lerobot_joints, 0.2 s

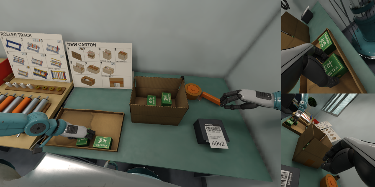R joints 24 44 -2 91 102 -82 -65, 463 -287 207, 13 40 -91, 27 86 42, 6, tips 15 37 124, 21 57 126, 4 58 125. L joints 64 88 -115 121 76 -15 -48, 248 335 31, 7 13 -99, -30 95 10, 48, tips 15 -14 125, 21 -77 125, 4 -78 125. Torso joints 335. Base. Head 12 52. Camera 132 16 624, 60 13 -79, 21 -98 0
{"right_j1.pos": 23.9, "right_j2.pos": 43.9, "right_j3.pos": -1.6, "right_j4.pos": 90.9, "right_j5.pos": 101.7, "right_j6.pos": -82.1, "right_j7.pos": -65.3, "right_grip.pos": 6, "right_thumb_x.pos": 15.4, "right_thumb_y.pos": 36.7, "right_thumb_z.pos": 124.1, "right_index_x.pos": 21.1, "right_index_y.pos": 57.1, "right_index_z.pos": 125.5, "right_middle_x.pos": 4.0, "right_middle_y.pos": 57.6, "right_middle_z.pos": 125.5, "left_j1.pos": 63.9, "left_j2.pos": 88.1, "left_j3.pos": -114.7, "left_j4.pos": 121.3, "left_j5.pos": 76.4, "left_j6.pos": -15.4, "left_j7.pos": -47.5, "left_grip.pos": 50, "left_thumb_x.pos": 15.3, "left_thumb_y.pos": -14.2, "left_thumb_z.pos": 124.6, "left_index_x.pos": 21.0, "left_index_y.pos": -77.2, "left_index_z.pos": 125.4, "left_middle_x.pos": 3.7, "left_middle_y.pos": -77.7, "left_middle_z.pos": 125.5, "t1.pos": 335.4, "forward.pos": 0.0, "left.pos": 0.0, "turn_left.pos": 0.0, "pan.pos": 12.0, "tilt.pos": 52.0}

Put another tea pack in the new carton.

{"right_j1.pos": 23.8, "right_j2.pos": 43.9, "right_j3.pos": -1.5, "right_j4.pos": 91.0, "right_j5.pos": 101.7, "right_j6.pos": -82.1, "right_j7.pos": -65.3, "right_grip.pos": 6, "right_thumb_x.pos": 15.2, "right_thumb_y.pos": 36.1, "right_thumb_z.pos": 123.7, "right_index_x.pos": 21.0, "right_index_y.pos": 57.8, "right_index_z.pos": 124.8, "right_middle_x.pos": 4.0, "right_middle_y.pos": 57.8, "right_middle_z.pos": 125.0, "left_j1.pos": 65.4, "left_j2.pos": 91.9, "left_j3.pos": -112.6, "left_j4.pos": 125.1, "left_j5.pos": 78.4, "left_j6.pos": -19.2, "left_j7.pos": -48.9, "left_grip.pos": 34, "left_thumb_x.pos": 16.4, "left_thumb_y.pos": -30.0, "left_thumb_z.pos": 122.6, "left_index_x.pos": 21.0, "left_index_y.pos": -67.4, "left_index_z.pos": 123.9, "left_middle_x.pos": 3.7, "left_middle_y.pos": -71.7, "left_middle_z.pos": 124.0, "t1.pos": 335.5, "forward.pos": 0.0, "left.pos": 0.0, "turn_left.pos": 0.0, "pan.pos": 11.9, "tilt.pos": 52.0}
